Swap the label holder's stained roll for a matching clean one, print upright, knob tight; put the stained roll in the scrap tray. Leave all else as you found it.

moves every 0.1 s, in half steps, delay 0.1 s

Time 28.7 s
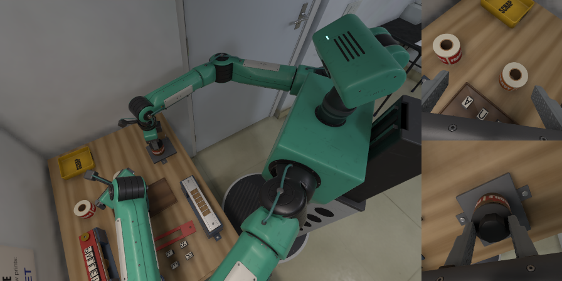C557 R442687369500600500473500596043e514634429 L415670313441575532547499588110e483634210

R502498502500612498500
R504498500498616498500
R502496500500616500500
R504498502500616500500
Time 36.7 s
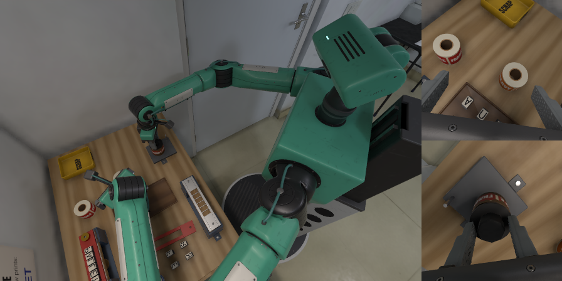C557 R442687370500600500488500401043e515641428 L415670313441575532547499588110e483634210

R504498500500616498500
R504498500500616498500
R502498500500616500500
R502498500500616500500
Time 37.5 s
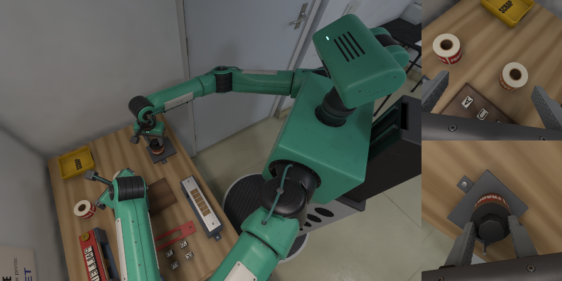C557 R442687369500600500403500522043e515647426 L415670313441575532547499588110e483634210

R502498502500538500478
hold
R504498500500494500500
R502498500500454500500
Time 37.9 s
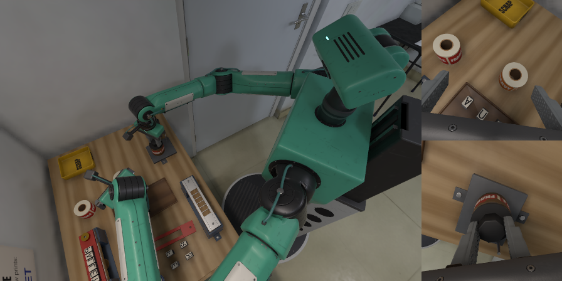C557 R442687370500600500411500545032e515649425 L415670313441575532547499588110e483634210

R502498500500410502500
R502498500500388502500
R502498502500384502500
R502498502500384502500
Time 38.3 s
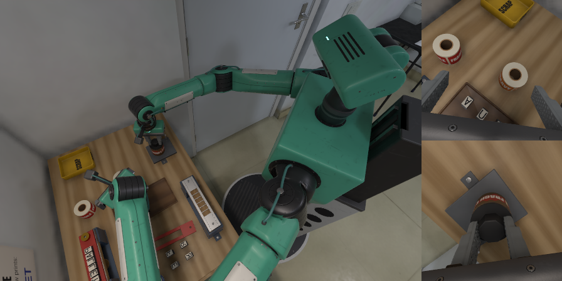C557 R442687370500600500403500475032e515645426 L415670313441575532547499588110e483634210

R502498500500384502500
R502498500500384502500
R502498500500384502500
R502498500500384502500e500498498
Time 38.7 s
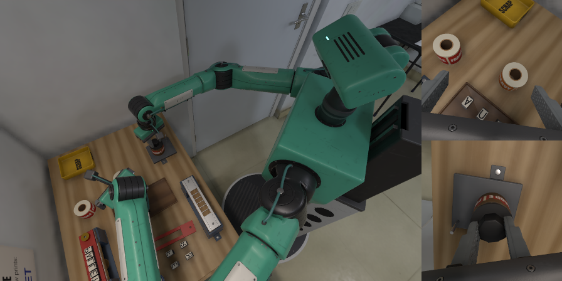C557 R442687370501600500444501417032e515643427 L415670313441575532547499588110e483634210

R500498500498384502500
R500498500498384502500
R500498500498384504500
R500498500498384502500
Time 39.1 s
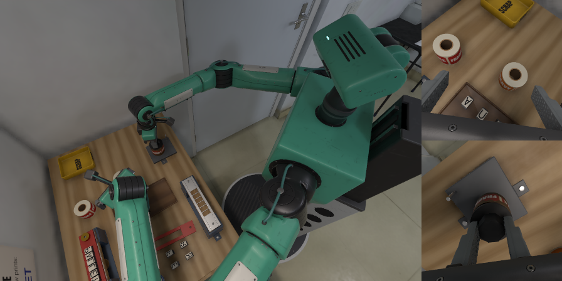C557 R442687370500600501524501403032e514641427 L415670313441575532547499588110e483634210

R502498500498384502500
R502498500498384502500
R502498500498384502500
R502498498500384502500
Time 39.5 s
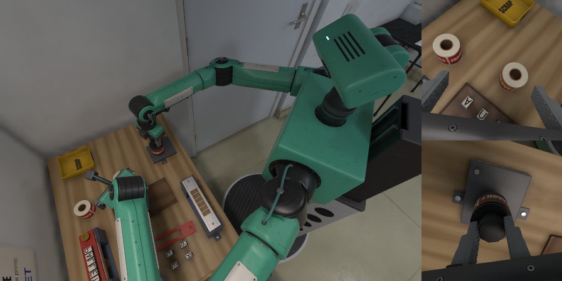C557 R442687370500600500588500453032e514638428 L415670313441575532547499588110e483634210

R502498498500384502500
R502498498500384502500
R502498498500384502500
R502498498500382502500
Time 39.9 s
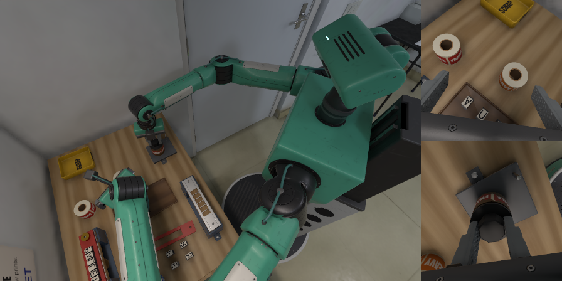C557 R442687370500600500594500534032e514636429 L415670313441575532547499588110e483634210

R502498498500382502500
R502498498498384502500e500502498
R502498500498384502500
R502498500498384502500
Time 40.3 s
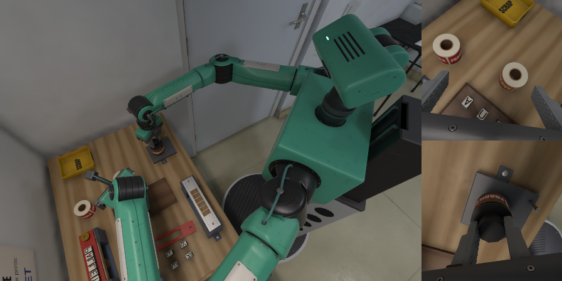C557 R442687370500600501538499593032e514635428 L415670313441575532547499588110e483634210

R502498500498390502500
R502498500498424502500
R502498500498462502500
R502498500498486500500
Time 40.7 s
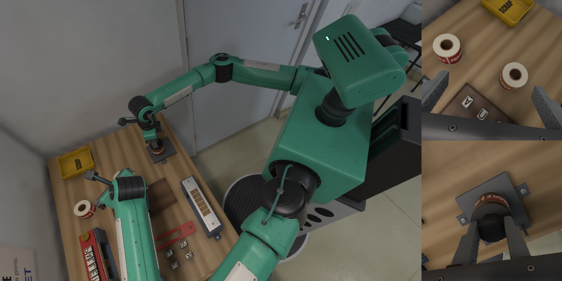C557 R442687370500600501474499597032e514634429 L415670313441575532547499588110e483634210

hold
hold
R502498500498502500511
R504498500498510500500
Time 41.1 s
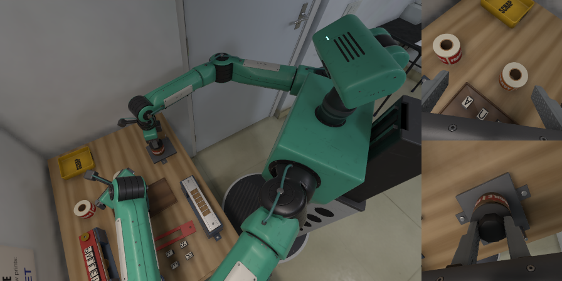C557 R442687370500600501471499596032e514634429 L415670313441575532547499588110e483634210

R504498500498548500500
R504498500500590500500
R502498502500610500500
R502498500500614500500e500516494
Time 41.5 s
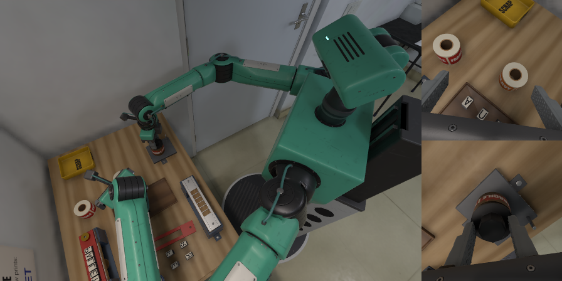C557 R442687370500600500523500597043e514634429 L415670313441575532547499588110e483634210

R502498502498616500500
R504498500498616500500
R504498502500616498500
R504498500500616498500
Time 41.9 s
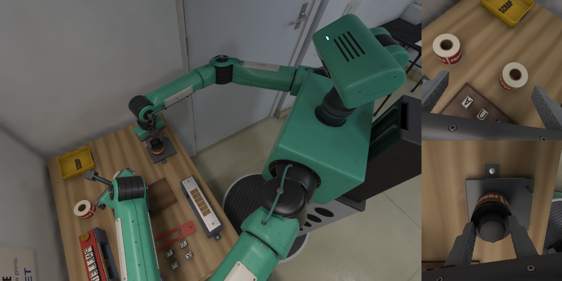C557 R442687370500600500588500548043e514637429 L415670313441575532547499588110e483634210

R502498500500616500500
R502498500500616500500
R502498500500616500500
R504498500500616500500
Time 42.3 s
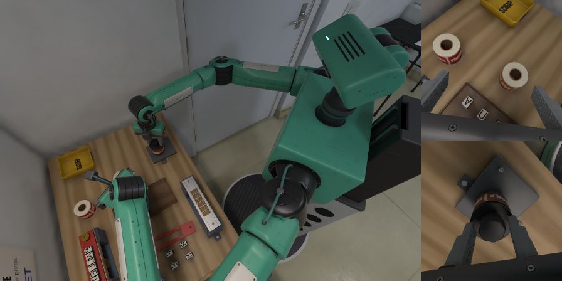C557 R442687370500600500597500477043e514637428 L415670313441575532547499588110e483634210

R504498500500616500500
R502496502498616500500e500514496
R502498502498616500500
R502498502500616500500
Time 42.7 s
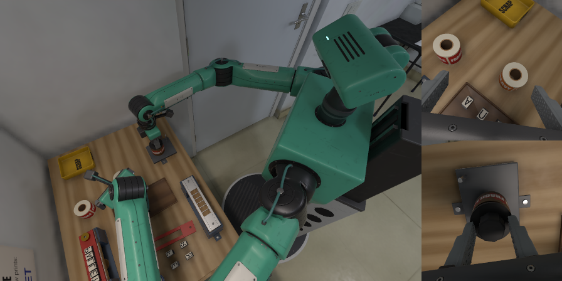C557 R442687370500600500548500412043e514639428 L415670313441575532547499588110e483634210

R504498500500616498500
R504498500500616498500
R502498500500616500500e498516490
R502498500500616500500
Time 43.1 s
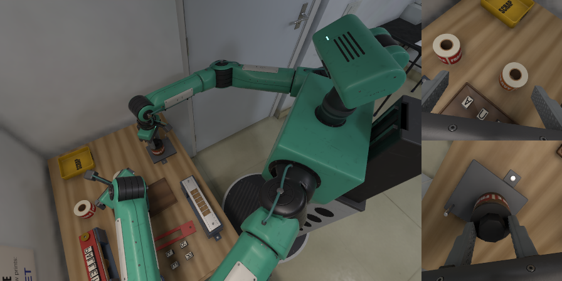C557 R442687370500600500467500406043e515641428 L415670313441575532547499588110e483634210

R504498500500616498500
R504498500500616498500
R502498500500616500500
R502498500500616500500
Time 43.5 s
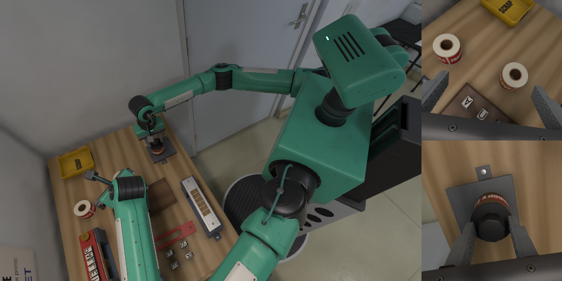C557 R442687370500600500408500461043e515644427 L415670313441575532547499588110e483634210

R504498502500616500500e500520490
R504498500500610498500
R502498500500576500500
R502498502500538500478
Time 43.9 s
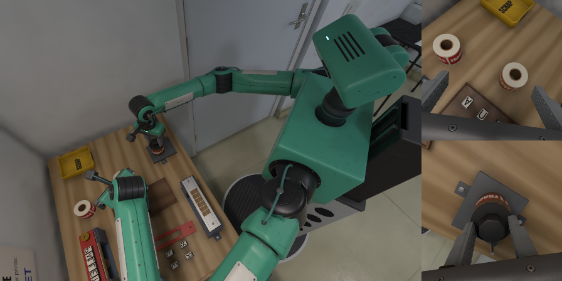C557 R442687369500600500408500538043e515648426 L415670313441575532547499588110e483634210

hold
R504498502500494500500
R502498500500452500500
R502498500500410500500
